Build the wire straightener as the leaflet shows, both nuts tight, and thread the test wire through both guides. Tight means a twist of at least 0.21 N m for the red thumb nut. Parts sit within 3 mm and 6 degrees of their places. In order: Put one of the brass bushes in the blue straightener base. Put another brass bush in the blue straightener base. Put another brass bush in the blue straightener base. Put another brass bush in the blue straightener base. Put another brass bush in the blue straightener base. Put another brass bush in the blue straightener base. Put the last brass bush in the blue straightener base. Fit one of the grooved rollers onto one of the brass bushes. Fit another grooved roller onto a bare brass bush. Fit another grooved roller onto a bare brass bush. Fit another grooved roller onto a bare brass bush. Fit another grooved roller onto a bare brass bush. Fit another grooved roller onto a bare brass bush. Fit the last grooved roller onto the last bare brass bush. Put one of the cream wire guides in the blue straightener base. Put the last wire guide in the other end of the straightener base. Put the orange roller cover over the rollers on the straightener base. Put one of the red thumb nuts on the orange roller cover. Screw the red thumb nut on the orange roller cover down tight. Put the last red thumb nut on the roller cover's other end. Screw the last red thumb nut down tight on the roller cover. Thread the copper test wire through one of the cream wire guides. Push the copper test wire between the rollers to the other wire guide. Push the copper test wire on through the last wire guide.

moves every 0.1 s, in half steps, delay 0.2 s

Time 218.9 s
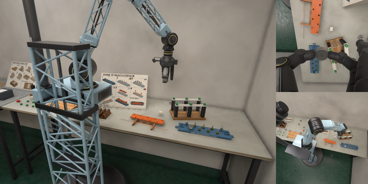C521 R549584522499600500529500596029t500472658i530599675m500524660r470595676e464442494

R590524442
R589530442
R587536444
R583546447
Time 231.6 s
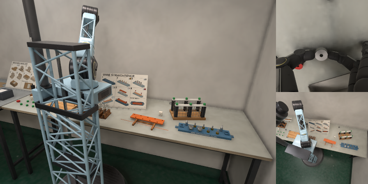C521 R383657611500600501555499584029t500471658i530608670m500523660r470608669e407477587

hold
R502490500i500494503r500494503
R500456500i500494503r500494503
R500422500
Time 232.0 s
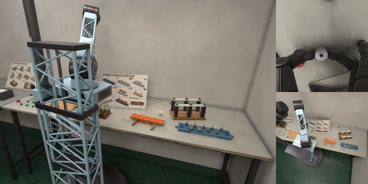C521 R383657611500600500555500584029t500471658i530600674m500523660r470600674e408476587

R502400500
R502392500498498500500
R500390500e564440428
R500390498498498500500e555444424
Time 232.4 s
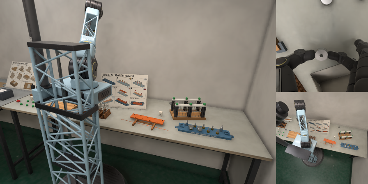C521 R383642611500600501555499584029t500471658i530595676m500523660r470595676e416467579

R500390500498496500500e543446423
R500390500e533450420
R500390500498498502500e525454418
R504392498498498502500e517456415
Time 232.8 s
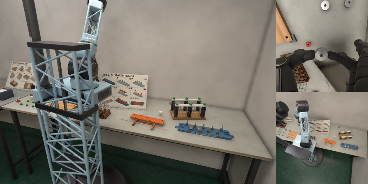C521 R383615611501600501553499585029t500471657i530595677m500523660r470595676e428451557

R519396491498496500500e510456409
R537406480e506458403
R560430468498498500500
R576454459498498500500
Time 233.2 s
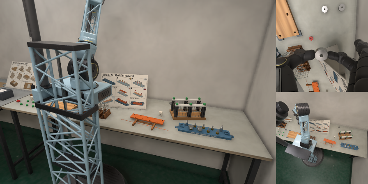C521 R385592609500600501551499586029t500471657i530595677m500523660r470595676e430441536

R587474454498498500500
R593486450498496500500
R597494448
R599496448500498498500
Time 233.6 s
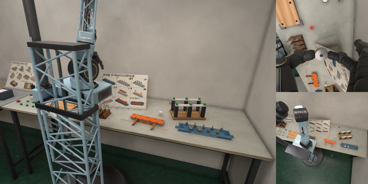C521 R402583600500600501549500587029t500471657i530595677m500523660r470595676e427435517

R597498448500498498500
R597500448498498498500
R597500448498496498500
R597498448
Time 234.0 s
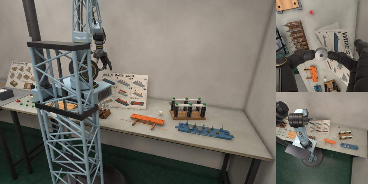C521 R421583590500600501548499588029t500471657i530595677m500523660r470595676e421433507

R597498446500498498500
R597500448498498498500
R597500448498496498500
R599498448
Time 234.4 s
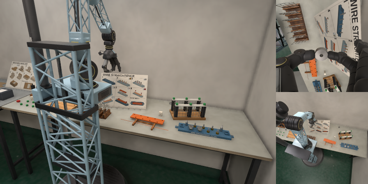C521 R442583579499600501546500589029t500471657i530595677m500523660r470595676e416432500

R599498446
R597500446498498498500
R597500448498496496500
R599500448498496496500
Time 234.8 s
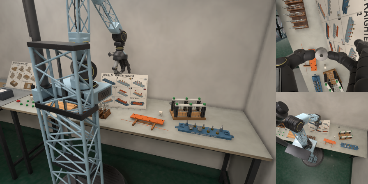C521 R465583566499600501544500590029t500471657i530595677m500523660r470595676e419432499

R599498448
R593500450498498498500
R562500468
R523500488
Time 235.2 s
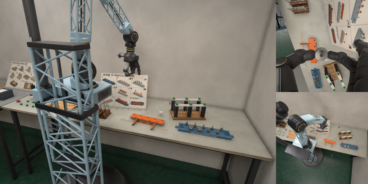C521 R486583554499600501542500591029t500471657i530595677m500523660r470595676e426433500

hold
R498498502
hold
hold
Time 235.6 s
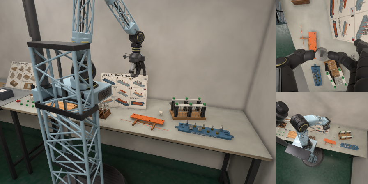C521 R492583551499600500541500591029t500471657i530595677m500523660r470595676e428433500

R541500479500498500500
R581500455500496500500
R601500443t500505499m500491496
R599500446500498498500e558510492
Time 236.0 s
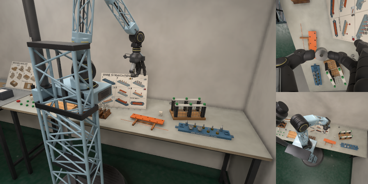C521 R497583549500600500540500592029t500471657i530595677m500523660r470595676e432433500

R595500448500498498500
R604500441500496498500
R604502441
R595502448498498498500
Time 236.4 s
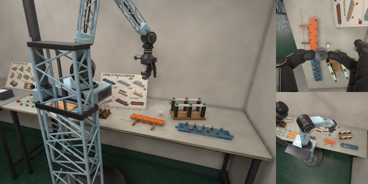C521 R518583537500600501538500592028t500471658i530595677m500523660r470595676e445436498

R593504448498498498500
R597508448
R597510446500496498500
R593510448
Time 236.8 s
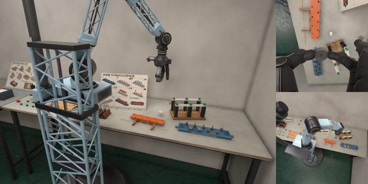C521 R540584525499600500537500593028t500471658i530595677m500523660r470595676e459440496

R593512448498498498500
R595518450498498498500
R593522450500496498500
R593526450e572544473
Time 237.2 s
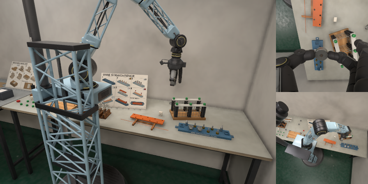C521 R561586514499600500534500594028t500471658i530595677m500523660r470595676e475447493

R591532448500498498500
R589538450
R585544454500498498500
R583550457500496498500
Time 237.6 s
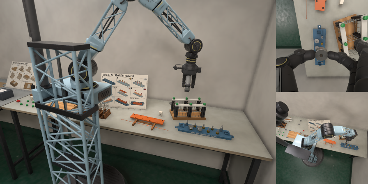C521 R581593503499600500532500595028t500471658i530595677m500523660r470595676e491457487

R579560457
R574568461
R564578466500498496500
R556586470500496496500
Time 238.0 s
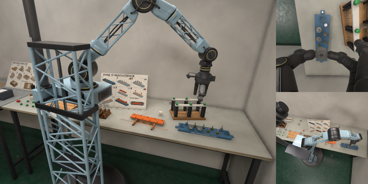C521 R599605493499600500531500595028t500471658i530595677m500523660r470595676e507472483

R545594477
R535598484500498498500
R523600488
R514596493
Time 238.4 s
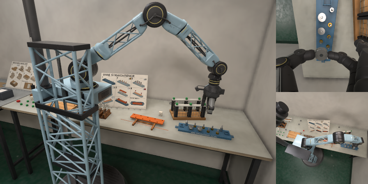C521 R611624487499600500529500596028t500472658i530595677m500523660r470595676e520488480

R506578500
R500554502
R498526502
hold
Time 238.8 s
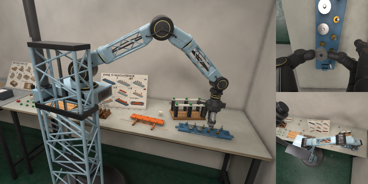C521 R614643485499600500528500596028t500471658i530595677m500523660r470595676e526500479

R500498502
hold
R500500502
R500508502
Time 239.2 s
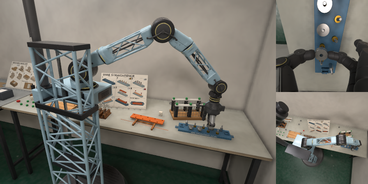C521 R614645485500600500528500596028t500471658i530595677m500523660r470595676e527500480

R500516504
R500522504
R500526502
R500528500
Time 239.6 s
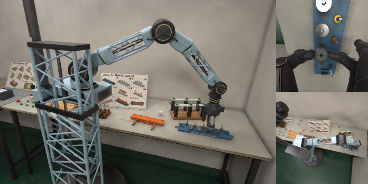C521 R614649486500600500528500596028t500471658i530595677m500523660r470595676e528502480

R500528500
R500518500
hold
hold
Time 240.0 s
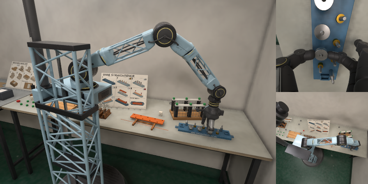C521 R614654486500600500528500596028t500471658i530595677m500523660r470595676e529506480

hold
Rt500503499m500494498
Rt500501499m500498499
R500498500t500499500m500501500
hold
R500496500t500499500
R498492502t500499500m500501500
R498472502t500497500m500503500
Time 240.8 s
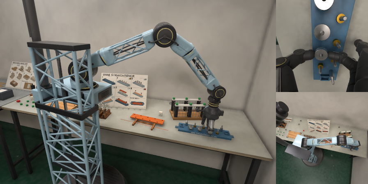C521 R614654486500600500528500596031t500470658i530595677m500524660r470595676e529506480

R498448502t500493500i500510495m500508500r500510495
R496420502t500493501i500517491m500509500r500517491
R490402505500498500500t500496500i500523486r500519489
R483394509500496502500r500515489
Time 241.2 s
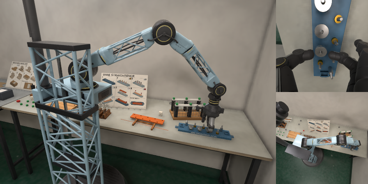C521 R614648486500600500528500596037t500467658i530597676m500528660r470597676e527502480

R475394514500496502500i500510492r500511491
R467400520498496502500i500506494r500509492
R459404525498494502500i500505496r500507495e446428505
R450408531500494502500r500504497
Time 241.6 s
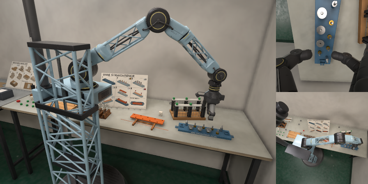C521 R609623488501600500526500597048t500463658i530619662m500534660r470619661e515482482

R440414534500494502500
R433424542500494502500i500505496
R427434549500494502500
R421444549500494502500i500502498
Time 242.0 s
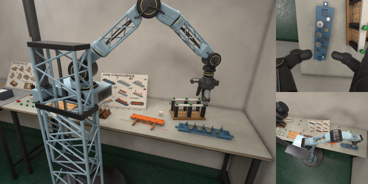C521 R598604495501600500521500598048t500463658i530622660m500534660r470625657e501466484

R415452552500496502500
R411460556500496502500
R409466556500494502500
R409472556500494502500
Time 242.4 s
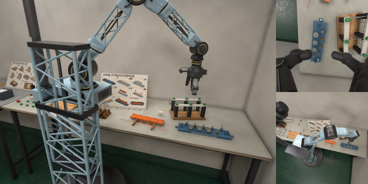C521 R580592506501600500518500598048t500463658i530625657m500534660r470625657e486453489

R408478558500494504500
R408484558500494504500
R408488558500494502500
R406492558502494502500
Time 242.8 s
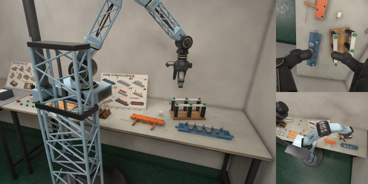C521 R560586518501600500513500599048t500463658i530625657m500534660r470625657e471445494

R406494558502492502500
R407496556500494502500
R408498558500494502500
R406500560500494502500
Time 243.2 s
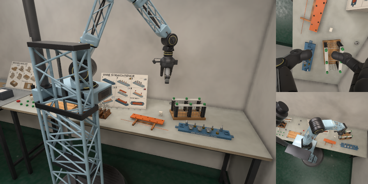C521 R540585531501600500508500600048t500463658i530625657m500534660r470625657e457439497

R406500558500494502500
R407500556500494502500
R407500556502492502500
R408500558502492502500
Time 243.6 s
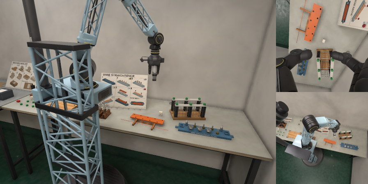C521 R519584543501600500504500600048t500463658i530625657m500534660r470625657e445436501

R413498554500494502500
R446500534
hold
R502500500502500502500
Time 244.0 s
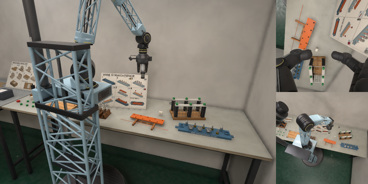C521 R500584555501600499499501600048t500463658i530625657m500534660r470625657e437434502

hold
R492500505
R461500525500498500500
R425500547500494500500
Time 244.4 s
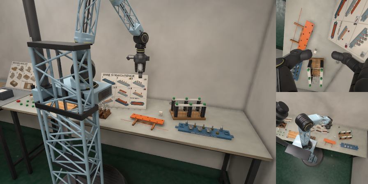C521 R499584555500600500499500600048t500463658i530625657m500534660r470625657e436434502

R403498556500492500500
R401500554500494500500
R405500554500494502500
R405500554502494502500
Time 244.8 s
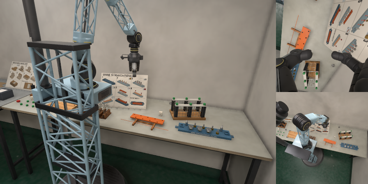C521 R486584563501600500495500600048t500463658i530625657m500534660r470625657e431433503

R403500554502494502500
R403500552500492502500
R403500554500492502500
R403500554502494502500
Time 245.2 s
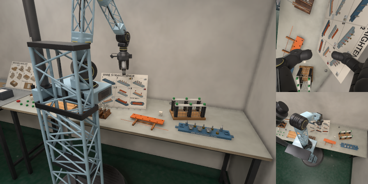C521 R462584576501600500490500600048t500463658i530625657m500534660r470625657e425433504

R401500552502494504500
R401500552500494504500e517506523
R403500552500494502500e522506529
R405500552502494502500
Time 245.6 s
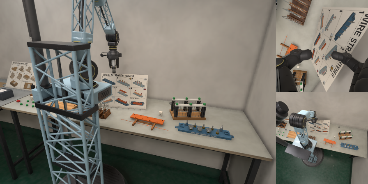C521 R444584586501600500486500599048t500463658i530625657m500534660r470625657e425433507

R401500552502492502500
R401502550500492502500
R401502550500494502500
R401502548502494502500
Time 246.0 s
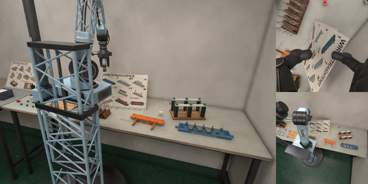C521 R420584599501600500480500598048t500463658i530625657m500534660r470625657e430435518

R401506548502494502500
R403512548500494502500
R405522548500494502500e507532582
R407530546502494502500e501536586
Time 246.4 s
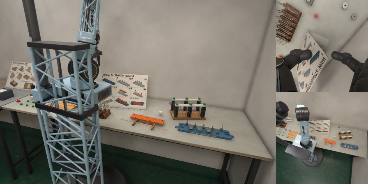C521 R398585609501600500476501597048t500463658i530625657m500534660r470625657e431440533

R411542544502494502500e490538589
R416552541502494502500
R422564539502494502500
R430574535502494502500
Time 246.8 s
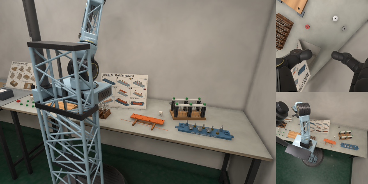C521 R378593619501600499472501596048t500463658i530625657m500534660r470625657e429449553

R440584530502494502500
R450592525502494500500
R459598521502494500500
R469602516502494502500e466562568
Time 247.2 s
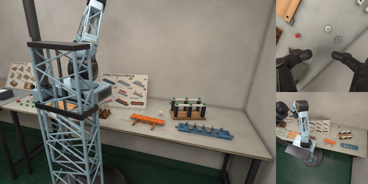C521 R363610627500600499468501595048t500463658i530625657m500534660r470625657e421461572

R479604511502494502500e468562564
R487606509e466562558
R490604507504498502500e463562550
R496600502
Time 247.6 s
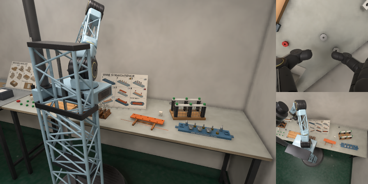C521 R357630630500600499464501593048t500463658i530625657m500534660r470625657e415472584

R500578500502498500500
R502554500
R502526500
R504508500
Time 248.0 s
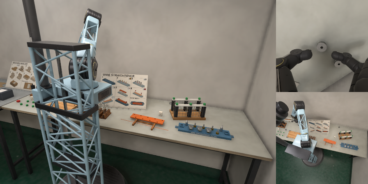C521 R355652631501600499463501593048t500463658i530625657m500534660r470625657e407487595

hold
hold
R500514500t500501500m500499500
R500528498t500504500m500495500
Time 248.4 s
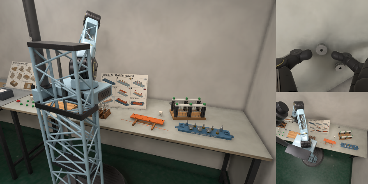C521 R355654631500600500463500593048t500463658i530625657m500534660r470625657e406487595

R500530498
R500522498m500495500
R500512498t500504500m500495500
Rt500506500m500495500
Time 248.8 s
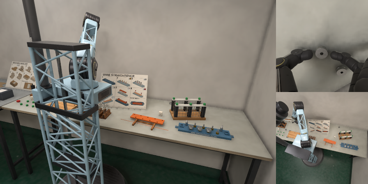C521 R355659631500600500463500593041t500466658i530625657m500530660r470625657e404491597

Rm500495500
Rt500504500m500495500
Rt500503500m500499500
Rt500500499i500499501m500497499r500499501
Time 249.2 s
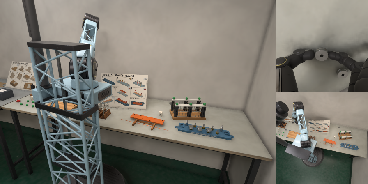C521 R355660630500600500463500593030t500472659i530625657m500525661r470625657e403491597

Rt500501498i500495504m500495497r500495504
Rt500503498i500493506m500492496r500493506
Ri500492506r500492506
Rt500505498i500492506m500492497r500492506
R502486498i500492506r500492506
R502476498i500492506r500492506
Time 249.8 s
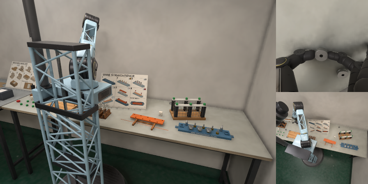C521 R355660630500600500463500593029t500471658i530618662m500523659r470618663e403491597

R500480500i500492505r500492505
Ri500492505r500492505
Ri500492505r500492505
Ri500492505r500492505
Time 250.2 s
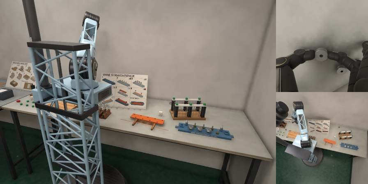C521 R355657630500600500462500593028t500471657i530610669m500523659r470609669e404489596

Ri500493504r500494503
hold
R502478500
R504442498r500497501
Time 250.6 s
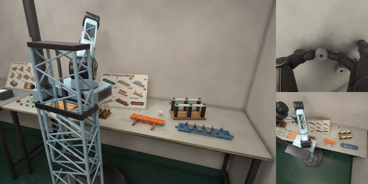C521 R355657630500600500463500593028t500471657i530600674m500523659r470600674e404489596

R506412496500502500500e540444463
R510398493i500499500r500497501
R517394491500504500500
R525394486498506500500
